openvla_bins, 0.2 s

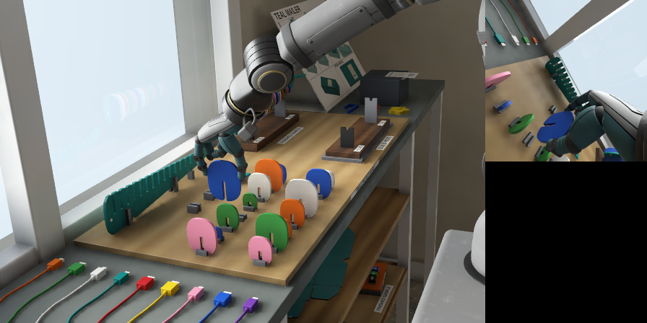R -32 16 1021, 17 82 54, -90 -9 43, 35, tips 13 7 104, 13 71 105, 6 37 53. Base. Camera 457, -6 -94 -34

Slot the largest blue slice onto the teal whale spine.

96 118 121 128 128 128 64 128 128 128 128 128 128 128 128 128 128 128 128
